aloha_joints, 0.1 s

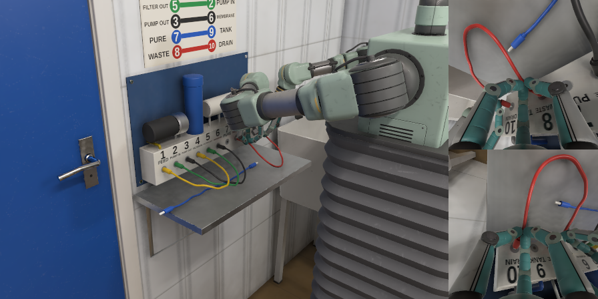R joints 76 44 -91 91 96 -67 -11, 590 -207 90, 28 27 -92, 16 93 32, 1, tips 0 -11 146, 8 4 146, -2 5 142. L joints 71 1 -80 69 85 -87 -12, 590 -108 90, 26 -24 -94, 27 95 -16, 0, tips 0 11 146, 4 -5 143, -7 -4 143. Torso joints 456. Base. Camera -231 987 628, 60 -70 -39, -76 -65 -1
[1.231, 0.013, -1.390, 1.205, 1.483, -1.518, -0.202, 0.00, 0.000, 0.011, 0.146, 0.004, -0.005, 0.143, -0.007, -0.004, 0.143, 1.335, 0.771, -1.588, 1.585, 1.682, -1.168, -0.196, 0.00, 0.000, -0.011, 0.146, 0.008, 0.004, 0.146, -0.002, 0.005, 0.142, 0.456, 0.000, 0.000, 0.000]

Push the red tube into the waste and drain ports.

[1.186, 0.069, -1.455, 1.409, 1.178, -1.460, -0.042, 0.05, 0.000, -0.008, 0.135, -0.012, 0.007, 0.130, 0.011, 0.007, 0.130, 1.249, 0.845, -1.555, 1.755, 1.299, -1.017, -0.058, 0.07, 0.000, 0.008, 0.135, -0.014, -0.008, 0.129, 0.012, -0.006, 0.131, 0.456, 0.000, 0.000, 0.000]
